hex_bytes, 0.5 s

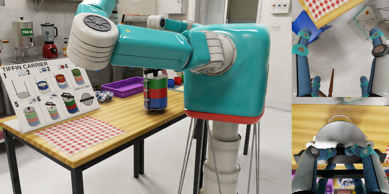R 48 241 1304, -1 100 0, -99 -1 -11, 26, tips 0 -18 121, 20 0 122, 0 21 122, -22 0 122. L -111 145 840, 0 100 1, 40 -1 92, 126, tips 0 73 123, 73 0 123, 0 -73 123, -73 0 123. Base. Camera 469, 0 29 96, 100 0 0

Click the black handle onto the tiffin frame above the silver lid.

444515803800800800E94800800800800800800800800800800800800800800800800800800000800800800800800800800800800800800800800800800
